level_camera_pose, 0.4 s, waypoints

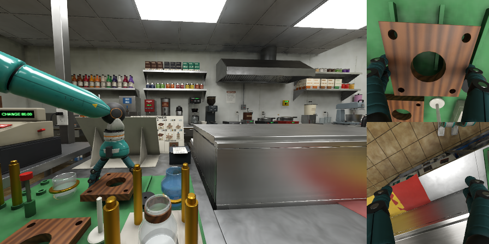R 391 -78 58, 0 100 0, -95 0 33, 126, tips 0 -75 146, 12 74 147, -12 74 147. L -230 232 403, 0 100 0, 100 0 5, 126, tips 0 76 145, 12 -73 146, -12 -73 146. Base. Head 19 4. Camera 281, 0 7 100, 100 0 0
R598481265500600500405500533126t500500500i500500500m500500500 L442558351500600500600500505126t500500500i500500500m500500500 B500500500 E500500

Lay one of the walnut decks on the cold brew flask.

R598480264 L454524338500600500600500505116t500465508i500526506m500527505
